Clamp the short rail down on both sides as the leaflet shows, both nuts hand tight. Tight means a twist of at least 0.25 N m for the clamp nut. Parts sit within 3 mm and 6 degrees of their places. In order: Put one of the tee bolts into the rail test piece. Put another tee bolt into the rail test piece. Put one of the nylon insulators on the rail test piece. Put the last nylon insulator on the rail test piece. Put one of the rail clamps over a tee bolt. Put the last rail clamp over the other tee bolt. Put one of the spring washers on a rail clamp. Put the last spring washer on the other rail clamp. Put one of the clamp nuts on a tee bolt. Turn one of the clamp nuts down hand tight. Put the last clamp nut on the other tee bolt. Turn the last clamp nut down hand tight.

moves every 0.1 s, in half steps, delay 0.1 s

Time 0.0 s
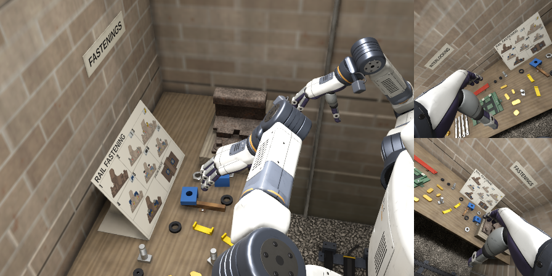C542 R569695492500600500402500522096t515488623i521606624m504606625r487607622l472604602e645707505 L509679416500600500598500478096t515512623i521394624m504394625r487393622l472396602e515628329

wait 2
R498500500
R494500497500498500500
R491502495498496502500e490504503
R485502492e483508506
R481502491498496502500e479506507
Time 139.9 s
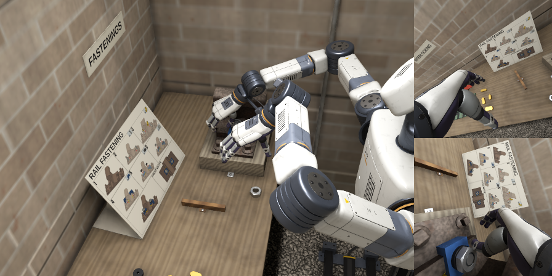C542 R501764570486594531409500459039t523526623i524581625m506581625r490540566l479539559e607707587 L519705467500600500600500496096t515512623i521394624m504394625r487393622l472396602e541654382

R571508526t490484501
R573508484t497480502
R544500474t500488501
Rt503497501
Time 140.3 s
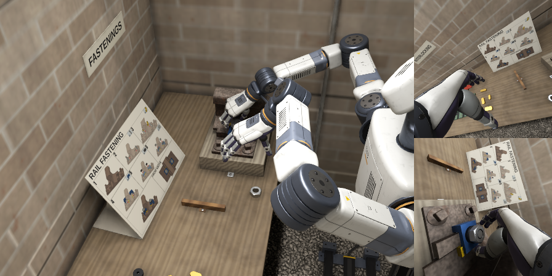C542 R514765573486594531409500459053t510512624i524581625m506581625r490540566l479539559e619701587 L520705468500600500600500496096t515512623i521394624m504394625r487393622l472396602e541654382

R498500498t504502500
hold
Rt502503500
Rt501501500
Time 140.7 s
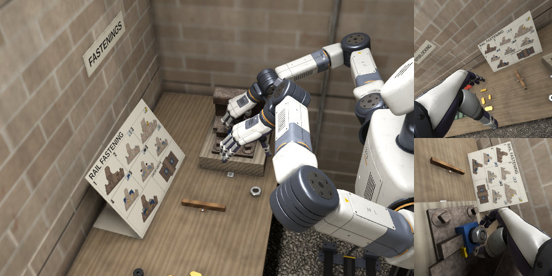C542 R514765572486594531409500459053t514512624i524581625m506581625r490540566l479539559e620700587 L519705467500600500600500496096t515512623i521394624m504394625r487393622l472396602e541654382

R500498500500498500500
R500500500500490500500
R500500502500480500500t500506500i500494500m500494500
R504502503500472500500t500512500i500488500m500488500
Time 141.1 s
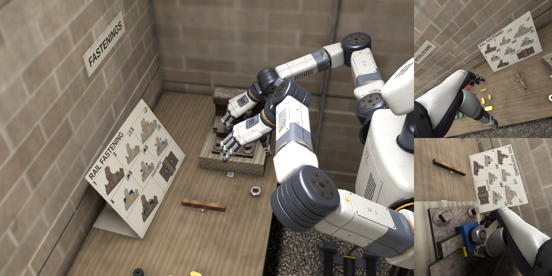C542 R515765572484594531411500454052t515513624i524580625m506580625r490540566l479539559e620700587 L519705467500600500600500496096t515512623i521394624m504394625r487393622l472396602e541654382

R504500503500472500500t500512500i500488500m500488500
R502500502500482500500t500503500i500498500m500498500
R500500500500492500500t501514497i499494498m500494497r500501498l500500498
Rt502526492i498488497m500488495r500500497
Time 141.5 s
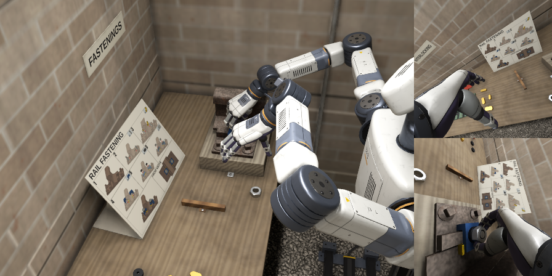C542 R515765572479594528419500441036t515521625i524572626m506572626r490540566l479539559e621700587 L519705467500600500600500496096t515512623i521394624m504394625r487393622l472396602e541654382

Rt502532489i498485496m500485494r500500497l501500497
Rr500500497
Rt502532489i499482495m499483494r500500497l501501498
Rr500500497l500500498
R500500500500502500500r500500497l500500498
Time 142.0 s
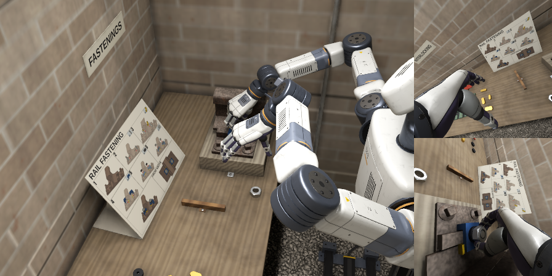C542 R515765572479594528420500441033t515523624i523571625m506572625r490540562l479540556e621700587 L519705467500600500600500496096t515512623i521394624m504394625r487393622l472396602e541654382

R500500500500514500500
R500500498500530500500t502530490i498484496m500485495r500501497l500501498
R498500498500548500500t502529490i498485496l500501498
R496500497500560500500t503528491m499485495
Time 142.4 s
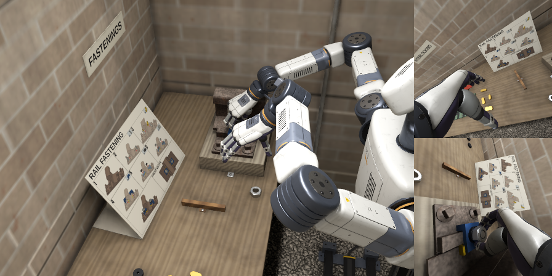C542 R515765572482594530414500449033t514523624i524571625m507572625r491540558l479540553e621700587 L519705467500600500600500496096t515512623i521394624m504394625r487393622l472396602e541654382

R496500499500572500500t504526492i498487497m499486496r499501499l500501499
R494498501500584500500t507526492i498489497l500501499
R494496499500586500500t510524493m499488496r499501499
R494496497502580500500t512522494i498490498m500492497r500502499
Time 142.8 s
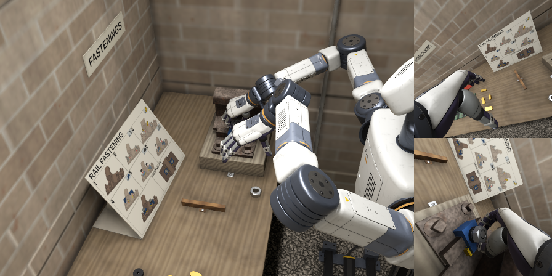C542 R515766573498594534400500495030t508524624i525570625m506568625r490542557l478541551e615703587 L519705467500600500600500496096t515512623i521394624m504394625r487393622l472396602e541654382

R497494495502566500500t515520495i497490498m500495498
R497494494502550500500t518519495i496488497m500497499
R495496489500534498500t514516496i498489498
R494496487500522498500i499490498
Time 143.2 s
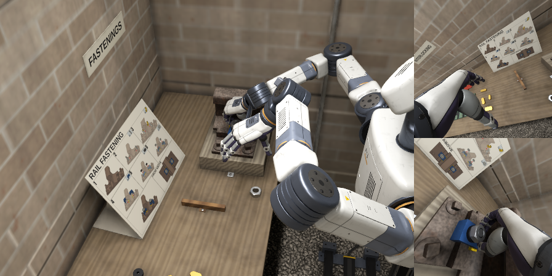C542 R515766574512594532407499538026t509526623i524570625m506566624r490543556l478542551e605709587 L519705468500600500600500496096t515512623i521394624m504394625r487393622l472396602e541654383

R492496485498512498500t514514496i499491498m500498499e478502497
Rt514513497
Rt515515497i499489498m500497500
R492496483500500500500
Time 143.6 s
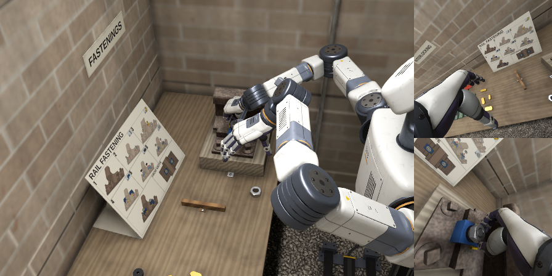C542 R515766574517594530414500550023t509528623i523569625m506563622r490543556l478542551e602710586 L519705468500600500600500496096t515512623i521394624m504394625r487393622l472396602e541654382

Rt514514497i498488497
Rt506511498i499491498
Rt506509498i499492498m500500501
Rt507504500i500496499m500504501r500499502l500500501
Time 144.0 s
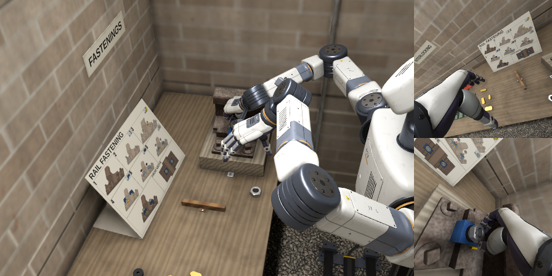C542 R515765574517594531414499551021t508529623i524569626m506561623r490543556l478542551e601710586 L520705468500600500600500496096t515512623i521394624m504394625r487393622l472396602e541654382

Rt508493501i500504500m500512502r500496504l501497503
Rt507486501i500510500m500516501r500498508l501498507
Rt508486501i500511500m500514501r500499505l500499504
Rt509491501i500507500r500500503l500500502
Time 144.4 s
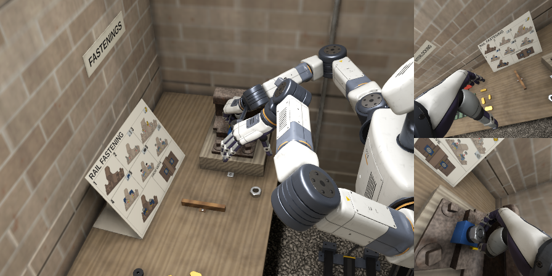C542 R515765573517594530414499550038t508520624i524573626m506573625r490540561l479539555e601710586 L519705467500600500600500496096t515512623i521394624m504394625r487393622l472396602e541654382

Rt503496500r500500502l500500502
Rt501499500r500500502
Rt499501500r500500502
Rl500500501
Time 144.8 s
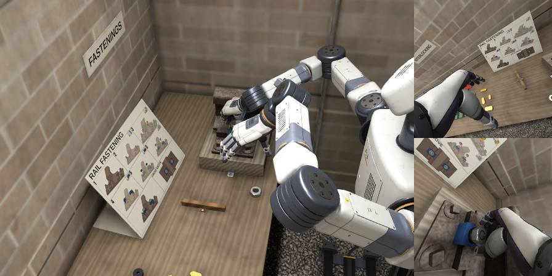C542 R514765572517594530414500550053t516512624i524580626m506580626r490540565l478539558e600710586 L519705467500600500600500496096t515512623i521394624m504394625r487393622l472396602e541654382

Rr500500501
hold
hold
R502500500500484500500
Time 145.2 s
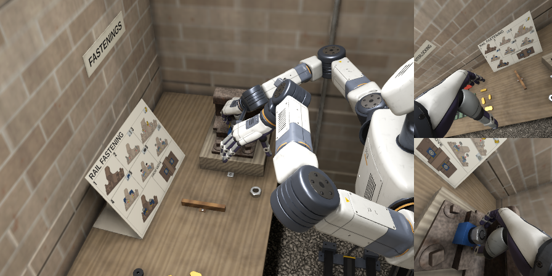C542 R514765572517594530414500550052t515513625i524580626m506580626r490540566l478539559e600710586 L519705467500600500600500496096t515512623i521394624m504394625r487393622l472396602e541654382

R502500498498464500500
R504500499498438500500
R506500499498418500500
R508500499498410500500
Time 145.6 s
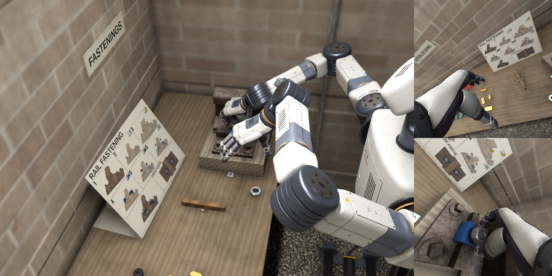C542 R514765572512594532406500535052t515513625i524580626m506580626r490540566l478539559e607707587 L519705467500600500600500496096t515512623i521394624m504394625r487393622l472396602e541654382

R508500499498412502500t500505500i500495500m500495500
R504500499498426502500t500512500i500488500m500488500
R502498500500444502500t500512500i500488500m500488500
R500498500500466502500t500501499i500500499m500499499
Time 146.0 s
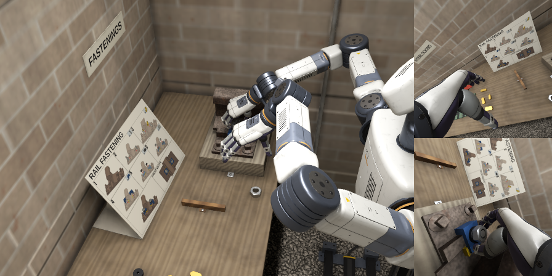C542 R515765572490594532405500469042t515518625i524575626m506576626r490540566l478539559e619701587 L519705467500600500600500496096t515512623i521394624m504394625r487393622l472396602e541654382

Rt500508497i499497498m500497497r500500498l501500499
R502500500498498500500t501522494i499490497m500491496r500500497l501500497
Rt502530490i498485496m500487495r500500497
Rt502527491m500487495r500500497l501500497
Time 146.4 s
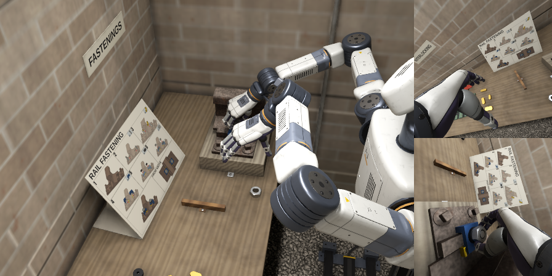C542 R515765572484594531411500455035t516522624i524573625m506573625r490540565l479539559e621700587 L519705467500600500600500496096t515512623i521394624m504394625r487393622l472396602e541654382

Rt502530490i498482496m499483495r500500497
Rr500500497l500500498
Rr500500497l500500498
R500500502l500501498
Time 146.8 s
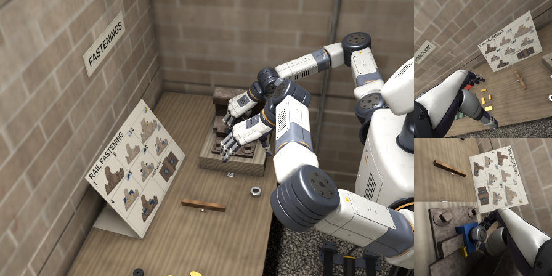C542 R515765572485594530411500455033t515524624i523572625m506572625r490540561l479539555e621700587 L519705467500600500600500496096t515512623i521394624m504394625r487393622l472396602e541654382

R501500504500502500500r500501498l500501498
R500500502500516500500
R500502502500534500500
R498502502500556498500t503530490m500485495r499501498l500501499
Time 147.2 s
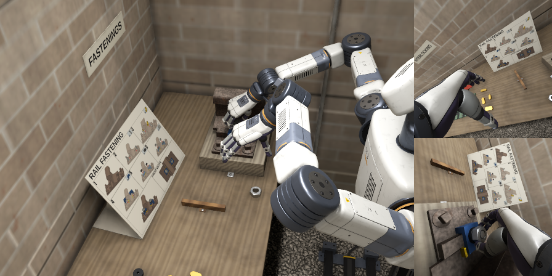C542 R515765572486594530409500459033t514523624i523571625m506572625r490541558l479540552e620700587 L519705467500600500600500496096t515512623i521394624m504394625r487393622l472396602e541654382

R495500503502574498500t506529490i498486496
R495498505502584500500t509528491i498487497r500501499
R496498501502584502500t510525492m500489496r500502499
R496496499502576500500t512523493i497488497m500493498
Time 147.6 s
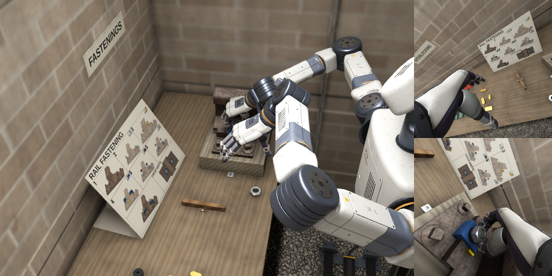C542 R514765572503594533401500510029t508525623i525571625m506567624r490542556l478541551e614704587 L519705467500600500600500496096t515512623i521394624m504394625r487393622l472396602e541654382

R498496498502562498500t515521494i497488497m500495498
R497494494502542498500t517519495i497487497m500497499
R496494487500526500500t515516496i499489497
R492494485500514500500t514514496m500500501e478504497
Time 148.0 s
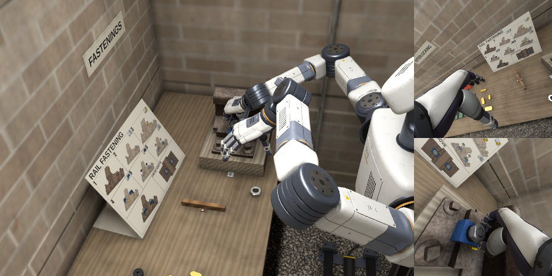C542 R515766574516594530412500547024t509528623i524570625m506564623r490543556l478541551e604710586 L520705468500600500600500496096t515512623i521394624m504394625r487393622l472396602e541654383

R492496485500506500500t514512497i498490498m500499500
Rt515511497i498491498
Rt515515497i498487498m500495499
Rt507514497i499489498
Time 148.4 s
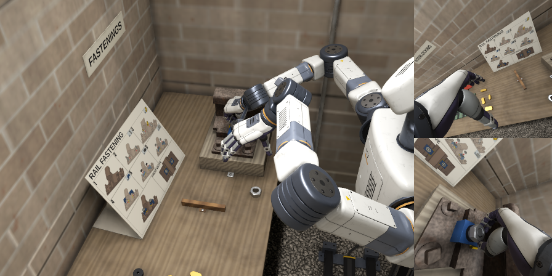C542 R515765574517594530414499551023t509528623i523570625m506563623r490543556l478541551e602710586 L520705468500600500600500496096t515512623i521394624m504394625r487393622l472396602e541654382

Rt505510498i500492498m500498499
Rt503503499i500498499m500501500
R492498485t502498500i500502500m500503500
Rt502496500i500504500m500505500
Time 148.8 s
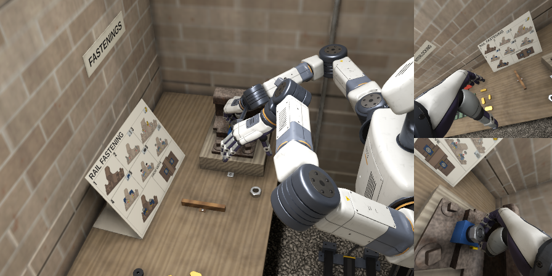C542 R515765574517594530414499551022t507529622i524570625m506562623r490543556l478541551e601710586 L519705468500600500600500496096t515512623i521394624m504394625r487393622l472396602e541654382

Rt503494501i500505500m500506500
Rt508487502i500510500m501515501r500498504l500499502
Rt510487502i500507500m501516501l500498505
Rt512489501m501512501r500498506l500499504
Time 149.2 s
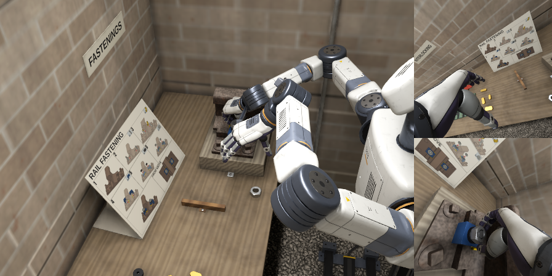C542 R514765572516594529414499550045t510517624i524578626m506575624r490542558l478541553e601710586 L519705467500600500600500496096t515512623i521394624m504394625r487393622l472396602e541654382

Rt504497500m500503501r500500504
Rt500502500m500498501r500500504l501500502
Rr500500502
Rm500499500r500500502l500500502
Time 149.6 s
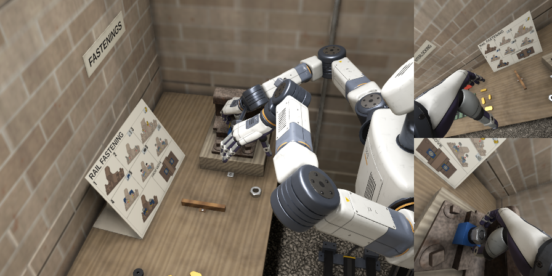C542 R514765572517594529414499550053t516512624i524580625m506581626r490541564l478540557e600710586 L519705467500600500600500496096t515512623i521394624m504394625r487393622l472396602e541654382

Rr500500502l500500502
hold
Rr500499501
hold
R502500500500492500500l501499501
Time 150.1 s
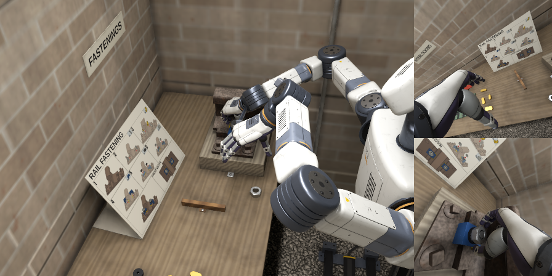C542 R514765572517594529414499550052t515513624i524580625m506580626r490541566l478540559e600710586 L519705467500600500600500496096t515512623i521394624m504394625r487393622l472396602e541654382

R502500498500474500500
R502500498500450500500
R505500497500426500500
R506500497500412500500
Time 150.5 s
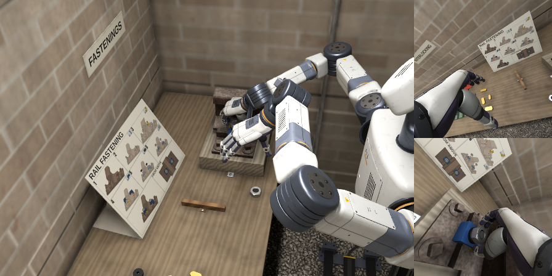C542 R514765572509594533404500528052t515513624i524580625m506580626r490540566l479539560e605708587 L519705467500600500600500496096t515512623i521394624m504394625r487393622l472396602e541654382

R506502497498410500500
R504502501498418500500t500511500i500489500m500489500
R502500500500434500500t500512500i500488500m500488500
R500498500500456502500t500511500i500489500m500489500
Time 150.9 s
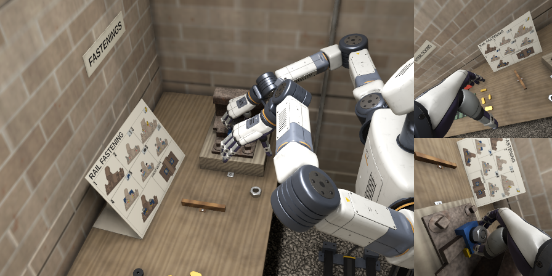C542 R515765571490594533405501469041t515519625i524574626m506575626r490540566l479539560e618701587 L519705467500600500600500496096t515512623i521394624m504394625r487393622l472396602e541654382

R502498502500478502500t500504499i500500499m500498498l500500499
R502500502t501517495i499494497m500494496r500500497l500500498
Rt501529490i498487496m499488494l501500497
Rt501528490i498485496m499487495r500500497
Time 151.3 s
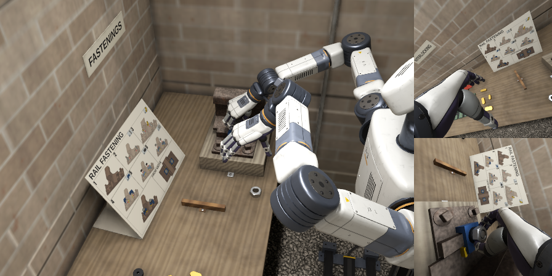C542 R515765572485594531410500456034t516523624i524572625m506572625r490540564l479539558e620700587 L519705467500600500600500496096t515512623i521394624m504394625r487393622l472396602e541654382

Rt501530490i498482496m499483495r500500497l501501497
Rr500500497
Rr500500497l500500498
Rt502531489r500500497l500500498
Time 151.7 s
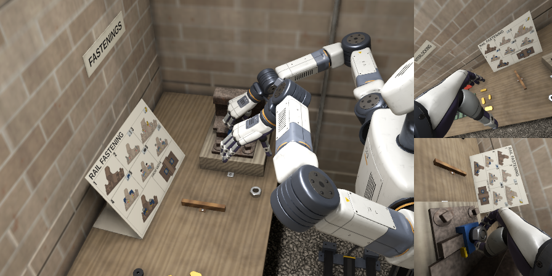C542 R515765572484594531410500456033t516523624i523571625m506571625r490540561l479540555e620700587 L519705467500600500600500496096t515512623i521394624m504394625r487393622l472396602e541654382

R499498504
R499498504500508500500t501530490i499484496m500486495r500501498l500501498
R500500502500524500500
R498500502500546498500t501528491i498485496r499501498
R496500501500568500500i498486496r499501499l500501499
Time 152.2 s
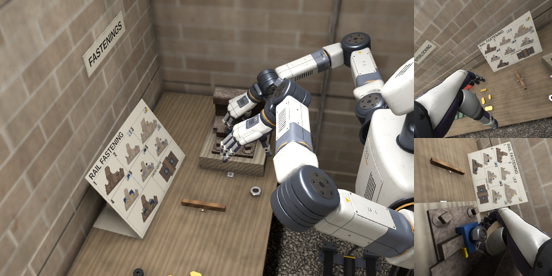C542 R515765571487594532408500462033t515523624i524571625m507572625r491540558l479540552e620700587 L519705467500600500600500496096t515512623i521394624m504394625r487393622l472396602e541654382

R494498503502582500500t505527492i498488497m499486496
R494496501502586500500t507526492m499488496r500502499l500501499
R496496499502580500500t510524493m500492497
R496494499502566500500t513522494i497489497m500495498
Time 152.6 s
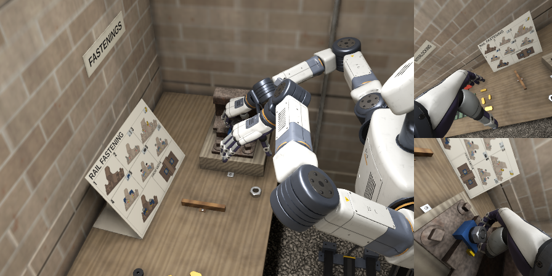C542 R514766572502594534400500505030t508524624i525570625m506568624r490541557l478541551e611705587 L519705467500600500600500496096t515512623i521394624m504394625r487393622l472396602e541654382

R498492498502548498500t517520495i496489498m500496499e448518493
R495494489500532498500t514518496
R492494485500518500500i498489498
R492494485500508500500t513515496i499490497m500498499
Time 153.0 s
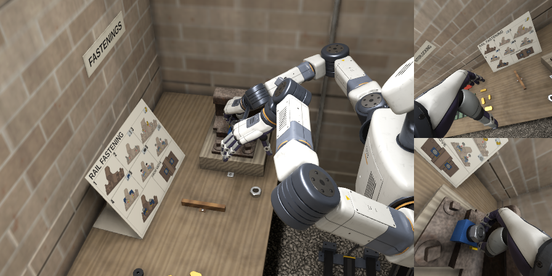C542 R515766574516594530412500547025t509527623i523570625m506564623r490542556l478542551e602709586 L520705468500600500600500496096t515512623i521394624m504394625r487393622l472396602e541654383

Rt514517496i499487497m500495499
Rt515515496
Rt514513497m500497500
Rt507511498i499491498m500500501
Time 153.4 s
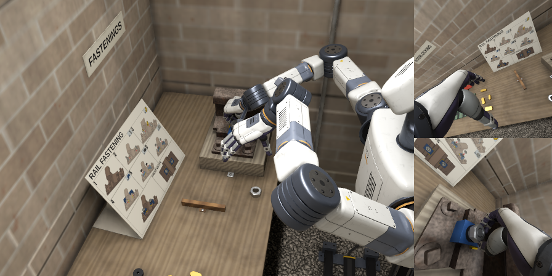C542 R515765574517594530414499551021t509529623i524569625m506561623r490542556l478542551e602710586 L519705468500600500600500496096t515512623i521394624m504394625r487393622l472396602e541654382

Rt507508499i499494499m500502501r500500501l500500501
R492498483t507498501i499502500m500510502r500499504l500500503
Rt507488501i500509500m500516502r500497505l501498507
Rt507485501i500511500m500517501r500499505l500498504
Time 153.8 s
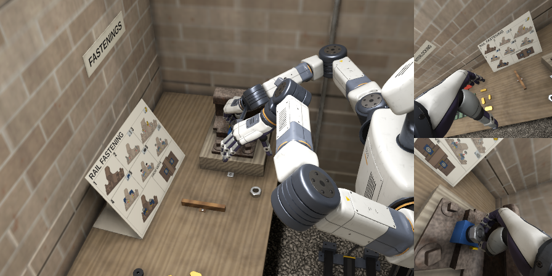C542 R515765574517594530414499551023t507528623i524569626m506564624r490542558l478542552e601710586 L519705468500600500600500496096t515512623i521394624m504394625r487393622l472396602e541654382

Rt509487501i500509500m500510500l500499502
Rt506493500i500504500r500500502l500500502
Rt502498500r500500502
Rt500501500r500500502
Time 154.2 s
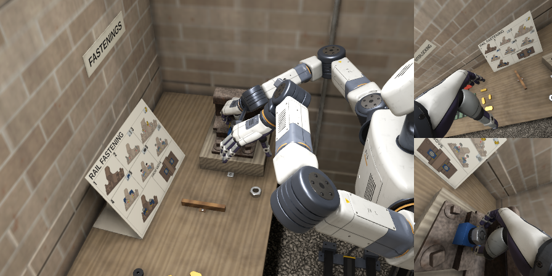C542 R514765572517594530413499550053t516512624i524580626m506580625r490541563l478540557e600710586 L519705467500600500600500496096t515512623i521394624m504394625r487393622l472396602e541654382

Rt499502500r500500502l501500501
Rr500500502
Rt499501500
Rl500499501
